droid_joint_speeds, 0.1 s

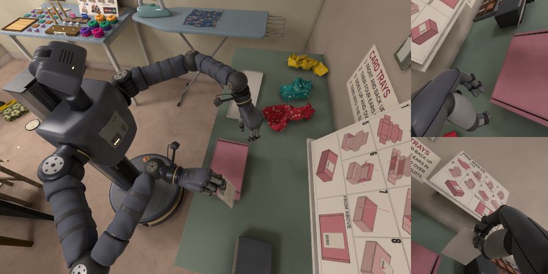R joints 83 45 -78 126 7 -81 81, 599 -128 989, 73 1 -68, 68 1 73, 0, tips 16 44 122, 23 54 124, 7 54 124, -11 43 56, -22 42 51. L joints 97 36 -82 78 92 -66 0, 651 134 941, 0 1 -100, -74 67 0, 36, tips 15 -21 124, 23 -72 125, 6 -73 125, -10 -40 66, -21 -39 60. Torso joints 529. Base. Camera 643 -344 1605, -19 53 -83, 96 26 -6

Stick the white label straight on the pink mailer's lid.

[0.03, -0.78, -0.09, -0.30, -0.15, -0.50, 0.04, 1.00, 0.000, 0.000, 0.000, 0.000, 0.000, 0.000, 0.000, 0.000, 0.000, 0.000, 0.000, 0.000, 0.000, 0.000, 0.000, -0.02, 0.01, -0.01, 0.02, -0.01, 0.02, 0.01, 0.63, 0.000, 0.000, 0.000, 0.000, 0.000, 0.000, 0.000, 0.000, 0.000, 0.000, 0.000, 0.000, 0.000, 0.000, 0.000, 0.012, 0.000, 0.000, 0.00]
